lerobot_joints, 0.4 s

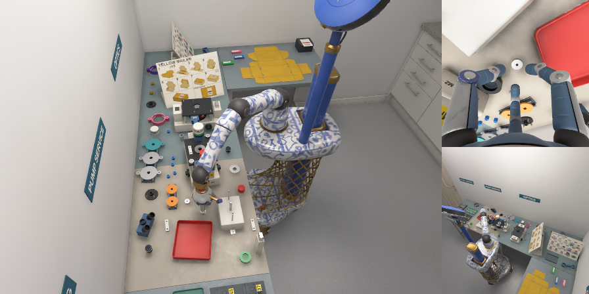R joints -37 62 12 65 -12 56 26, 496 403 873, -1 -1 -100, 92 39 -1, 39, tips 0 -27 147, 24 14 147, -24 14 147. Torso joints 592. Base. Camera 511 1114 2093, -9 -66 -75, -99 14 0
{"j1.pos": -36.6, "j2.pos": 61.6, "j3.pos": 11.6, "j4.pos": 64.6, "j5.pos": -12.2, "j6.pos": 55.7, "j7.pos": 26.5, "grip.pos": 28, "thumb_x.pos": 0.0, "thumb_y.pos": -27.5, "thumb_z.pos": 146.6, "index_x.pos": 24.2, "index_y.pos": 13.9, "index_z.pos": 146.8, "middle_x.pos": -23.9, "middle_y.pos": 13.6, "middle_z.pos": 146.5, "t1.pos": 592.2, "forward.pos": 0.0, "left.pos": 0.0, "turn_left.pos": 0.0}

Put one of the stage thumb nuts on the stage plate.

{"j1.pos": -36.7, "j2.pos": 62.3, "j3.pos": 11.4, "j4.pos": 64.8, "j5.pos": -12.3, "j6.pos": 54.3, "j7.pos": 26.7, "grip.pos": 28, "thumb_x.pos": 0.0, "thumb_y.pos": -27.5, "thumb_z.pos": 146.9, "index_x.pos": 24.5, "index_y.pos": 14.0, "index_z.pos": 146.9, "middle_x.pos": -24.2, "middle_y.pos": 13.6, "middle_z.pos": 146.8, "t1.pos": 592.2, "forward.pos": 0.0, "left.pos": 0.0, "turn_left.pos": 0.0}
